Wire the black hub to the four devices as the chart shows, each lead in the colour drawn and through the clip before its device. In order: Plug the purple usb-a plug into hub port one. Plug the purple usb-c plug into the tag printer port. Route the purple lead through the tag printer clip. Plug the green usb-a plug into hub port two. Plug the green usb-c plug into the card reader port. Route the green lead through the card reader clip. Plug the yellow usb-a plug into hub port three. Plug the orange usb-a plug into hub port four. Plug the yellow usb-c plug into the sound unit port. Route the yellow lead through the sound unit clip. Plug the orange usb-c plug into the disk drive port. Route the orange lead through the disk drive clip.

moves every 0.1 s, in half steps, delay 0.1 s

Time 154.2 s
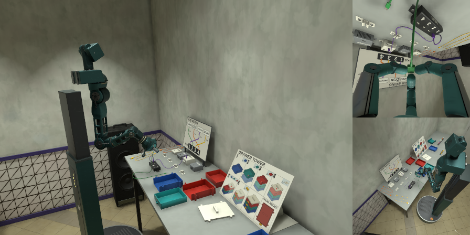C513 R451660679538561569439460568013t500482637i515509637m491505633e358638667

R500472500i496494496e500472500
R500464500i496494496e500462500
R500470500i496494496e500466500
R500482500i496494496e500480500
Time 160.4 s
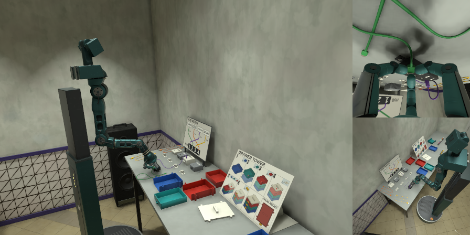C513 R445701686519586547436474573014t500483637i515509637m490506634e359630664

R498510497514502493500i498497498
R499508498509502496500i498498499m499501501
R499510498i499498500
R500510500i499498500
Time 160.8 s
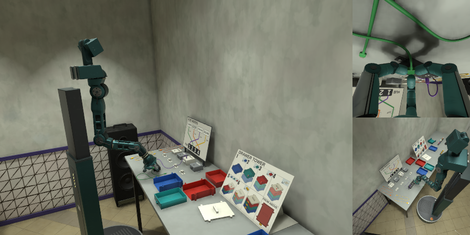C513 R445702686524579556436469570014t500483636i514508635m489507635e357630665

Ri499498500
R500506500i499498500
Ri499498500
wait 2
R498502501i498498499m502499499
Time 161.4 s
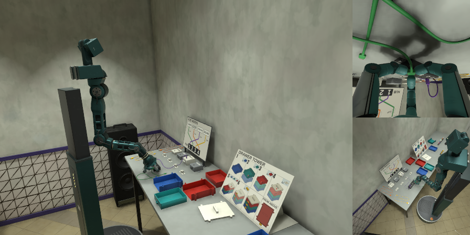C513 R445702686524579557436469570015t500483636i514508636m488507636e358630665

R498500501t500504498i494496496m505497496
R500498500t500507496i490493493m509495493
R500494500t500509495i488492492m509495493
R500484500492498503500t500507496i491494494m507496495
